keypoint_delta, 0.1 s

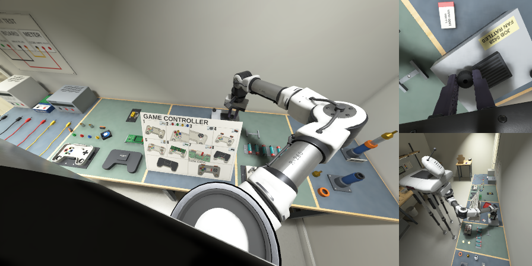R 188 553 531, 0 100 0, -89 0 45, 23. Base. Head 21 54. Camera 658, 0 80 59, 100 0 0

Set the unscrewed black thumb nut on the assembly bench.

R447498506487500497513500502 B500500500
